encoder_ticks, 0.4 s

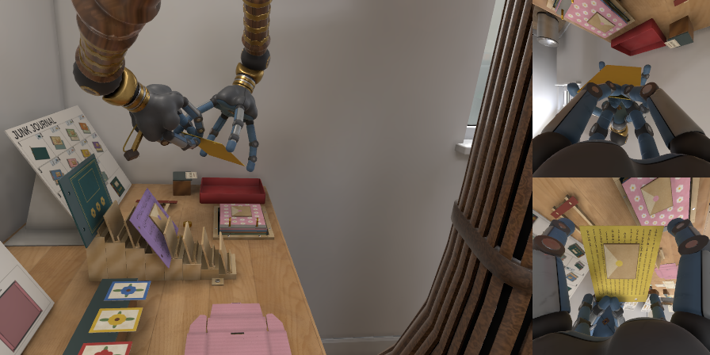R joints -42 98 132 119 124 78 -30, 602 -120 202, 23 49 -84, -57 77 30, 195, tips 0 -109 179, 109 0 179, 0 109 179, -109 0 179. L joints 32 74 -108 79 -39 57 41, 641 -55 245, -36 -77 -53, 80 5 -60, 1, tips 0 10 178, 11 0 178, 0 -10 178, -11 0 178. Torso joints 501. Base. Camera 318 795 434, 15 -94 -30, -98 -18 6
1572,3167,3547,3400,3457,2939,1704,195,0,-109,179,109,0,179,0,109,179,-109,0,179,2415,2895,822,2945,1607,2702,2510,1,0,10,178,11,0,178,0,-10,178,-11,0,178,501,0,0,2048

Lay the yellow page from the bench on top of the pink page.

1572,3168,3547,3401,3455,2938,1705,186,0,-100,179,101,0,179,0,101,179,-101,0,179,2412,2895,823,2940,1608,2709,2506,0,-1,-11,163,-16,-2,159,3,19,157,19,7,156,501,0,0,2048
